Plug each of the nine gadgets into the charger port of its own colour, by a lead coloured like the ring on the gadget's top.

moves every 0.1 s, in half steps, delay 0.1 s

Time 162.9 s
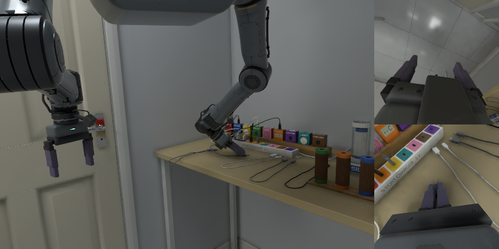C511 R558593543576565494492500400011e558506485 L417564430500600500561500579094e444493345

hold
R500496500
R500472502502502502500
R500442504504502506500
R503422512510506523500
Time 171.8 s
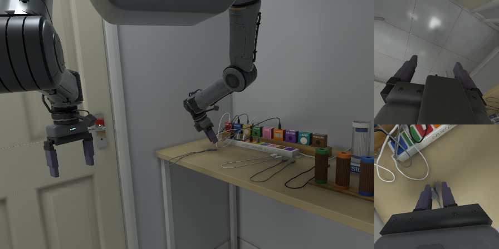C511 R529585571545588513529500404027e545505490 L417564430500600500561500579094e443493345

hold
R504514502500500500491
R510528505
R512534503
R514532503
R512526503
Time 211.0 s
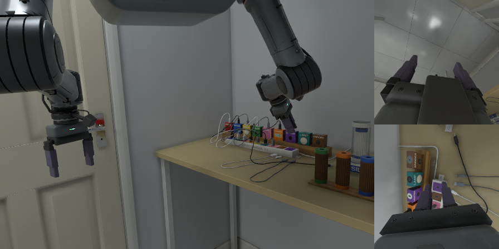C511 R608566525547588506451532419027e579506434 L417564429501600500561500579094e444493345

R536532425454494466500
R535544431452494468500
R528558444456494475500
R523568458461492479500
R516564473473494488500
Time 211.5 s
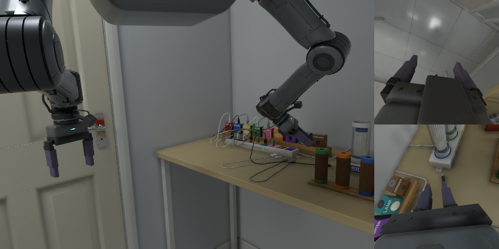C511 R617577505573565477463509408027e598494447 L417564430500600500561500579094e443493345

R511552487
R504532494
hold
hold
R500500502
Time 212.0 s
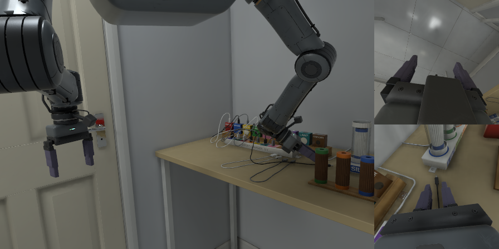C511 R620588501577557472465500406027e593498451 L417564430500600500561500579094e443493345

R502500500500500500495
R516504495500502500500
R533508488500504500500
R537512485500504500500
R531516486500504500500
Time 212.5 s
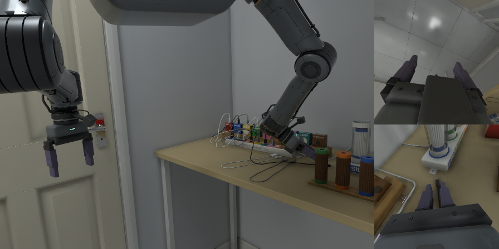C511 R624589500576557471464500407022e593499450 L417564430500600500561500579094e443493345

R519518493
R510518499
R504512498
hold
hold
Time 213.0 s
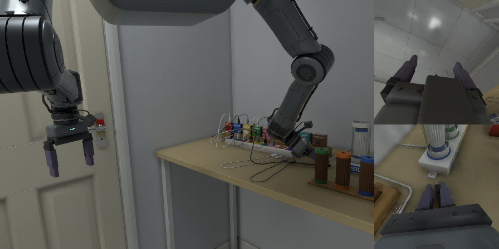C511 R629593498576557469462500407022e590500450 L417564430500600500561500579094e443493345

hold
R500500500500500500478
hold
hold
hold
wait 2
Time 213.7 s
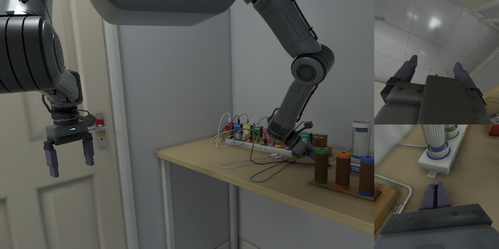C511 R629593498576557469462500407011e590500450 L417564430500600500561500579094e443493345

R500488502502502500500
R496460502504502502500
R496434504507504509500
R495416516516510523500
R496408530525516534500
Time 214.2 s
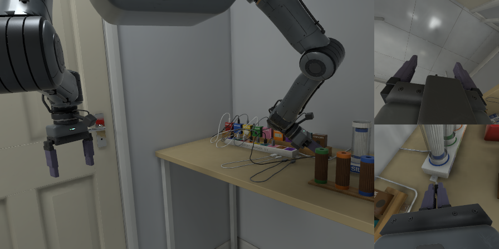C511 R628583499572563470460502408011e595497445 L417564430501600500561500579094e444493345

R501414540533518539500
R504432550535518541500
R506448557537518541500
R505462563537516543500
R503476564537516543500
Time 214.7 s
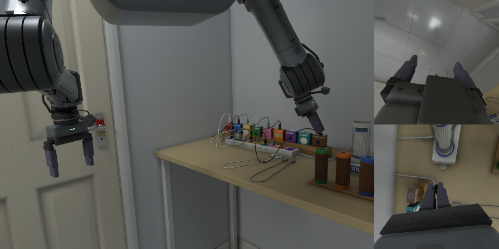C511 R628564512537592486443511419011e576507435 L417564430500600500561500579094e443493345

R503486568537514543500
R503490570535512543500
R503494568535512543500
R503498566537512545500
R501502562537510547500
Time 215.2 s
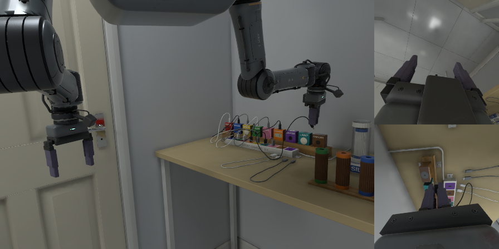C511 R629561531496598518429510431011e555513470 L417564430500600500561500579094e443493345

R502504556535510547500
R502510546529508540500
R506524533520504528500
R505530518511502515500
R504518506
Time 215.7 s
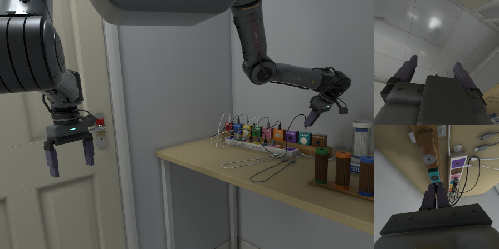C511 R629565544464583543423500437011e563500494 L417564430501600500561500579094e444493345

hold
hold
hold
R500504500
R498508500
R500508500
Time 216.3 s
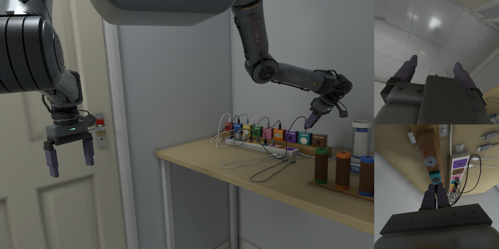C511 R629567544464582544422500437011e565499494 L417564430500600500561500579094e443493345

R500508500
R500508500
R496510498
R494514498
R492518497498500500500
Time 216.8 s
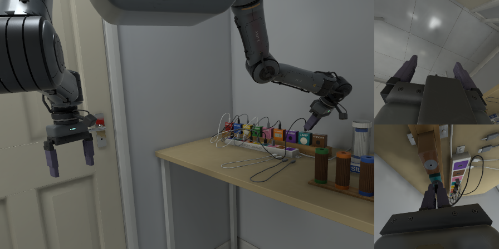C511 R629569544464582544422500437011e566499494 L417564430500600500561500579094e443493345

R490520497
R488522495
R488522497498500500500
R486524495496500500500
R486526495
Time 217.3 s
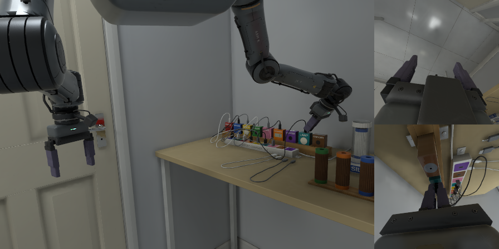C511 R629570544464582545422500437011e566499493 L417564430501600500561500579094e443493345

R486524495
R492514497496500500500
R498506500498500500500
R498502500
hold
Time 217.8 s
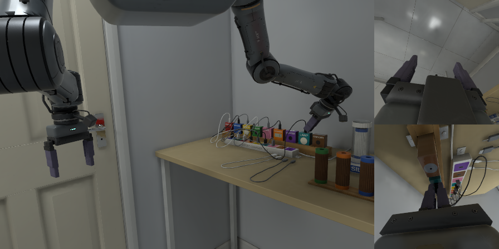C511 R629570544464582545422500437011e566499494 L417564430500600500561500579094e443493345

hold
R498502500498500500516
hold
hold
hold
hold
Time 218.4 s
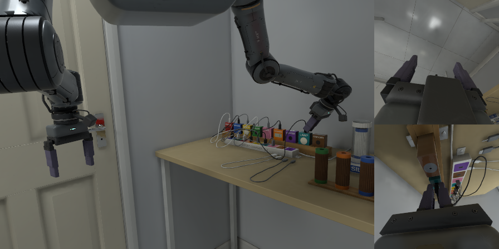C511 R629570544464582544422500437024e566499493 L417564430500600500561500579094e443493345

R502500500
R502496498
R505476490
R507456485500496494500
R501448482498488478500
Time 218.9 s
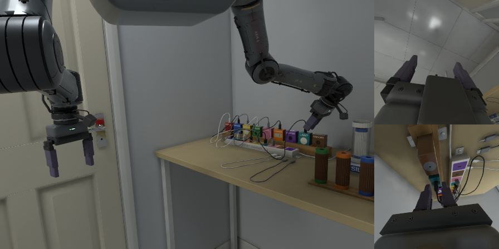C511 R630567542465583544422500437027e565500493 L417564430500600500561500579094e443493345

R489452483495480461500
R477466488493476455500
R471478492492474453500
R464486493492474451500
R458490495492474449500
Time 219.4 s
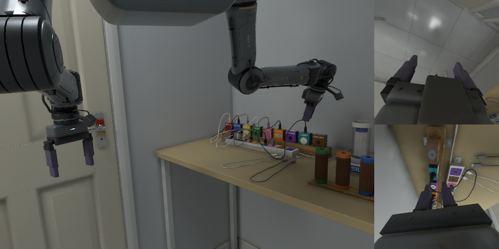C511 R625556539491593534441522422027e549508486 L417564430500600500561500579094e443493345

R454494494492476451500
R452496494492476451500e484530372
R450496494492478453500e521518359
R448498494491478457500e569502353
R448504494489480461500e616482371
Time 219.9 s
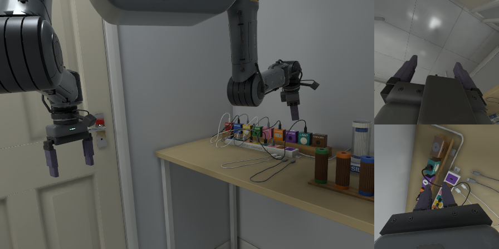C511 R612554538527592528473535410027e543516454 L417564430500600500561500579094e443493345

R450506496491482463500e653458411
R448510500491482465500e669438461
R448516496488482469500e663428515
R450518494488484473500
R454520494488484473500
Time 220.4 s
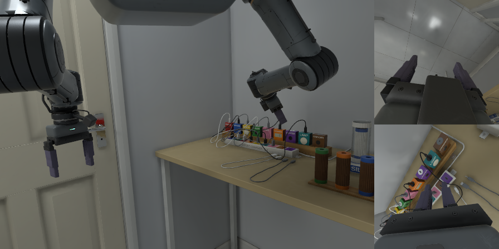C511 R598557536552581526501530405027e584503436 L417564430501600500561500579094e444493345

R456528495486484471500
R458536497486484471500e552436630
R460544499484482471500e513460613
R460562497483480467500e478492599
R462576499482480469500
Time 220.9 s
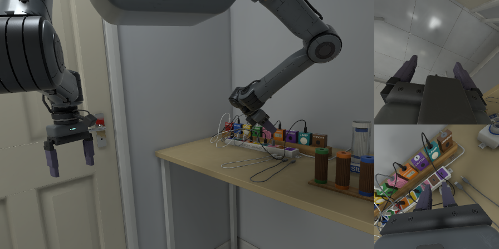C511 R586568534569567527523514404027e604485467 L417564430500600500561500579094e443493345

R470582500486482475500
R480578498489488483500
R492562499
R498540500498498500500
R502518500
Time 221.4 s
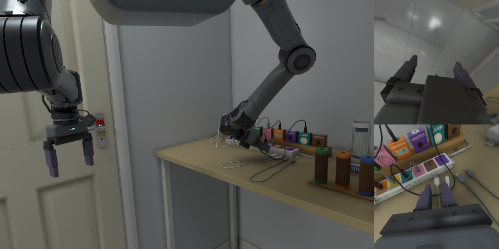C511 R581587534577557529535500406027e591493480 L417564430500600500561500579094e443493345

hold
hold
hold
R519504508
R539508515
R541512515
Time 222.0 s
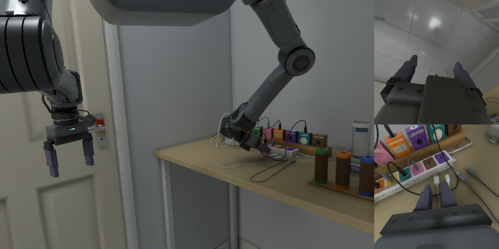C511 R583589534576557529536500407027e590494479 L417564430500600500561500579094e443493345

R531516512
R517518507
R510516505
R506510502
hold
